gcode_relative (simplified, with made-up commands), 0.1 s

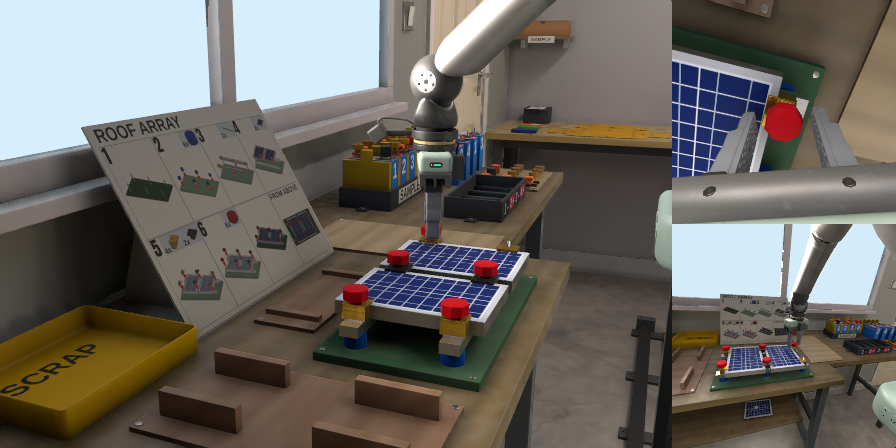R 250 -432 904, 0 0 -100, -94 -33 0, 46. Base. Camera 1302 -129 1197, -88 -39 -26, -40 92 -1

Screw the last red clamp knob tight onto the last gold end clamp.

G91 G1 X-0.8 Y-0.6 Z7.4
